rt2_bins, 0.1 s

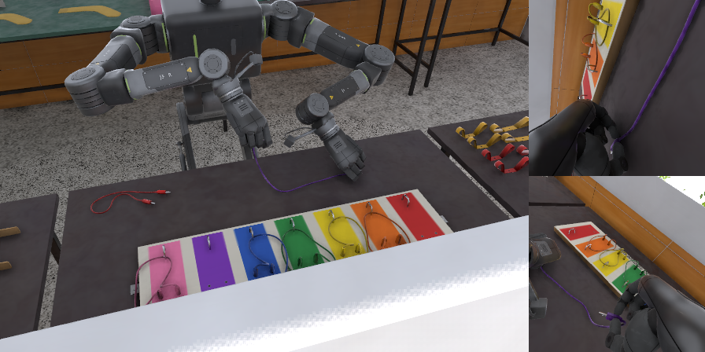R 509 24 146, -6 16 -98, 94 34 0, 0, tips 18 34 106, 19 55 108, 7 44 66, -10 41 59, -21 40 54. L 526 292 1, -2 55 -84, -100 -4 0, 0, tips 18 -34 106, 19 -56 108, 6 -44 70, -10 -40 62, -21 -39 56. Base. Camera 1313 -176 748, -74 19 -65, 27 96 -1

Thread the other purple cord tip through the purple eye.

0 128 128 128 128 128 128 254 128 128 128 128 128 128 128 128 128 128 128 128 128 128 128 128 128 128 128 128 128 255 128 128 128 128 128 128 128 128 128 128 127 127 128 128 128 128 128 128
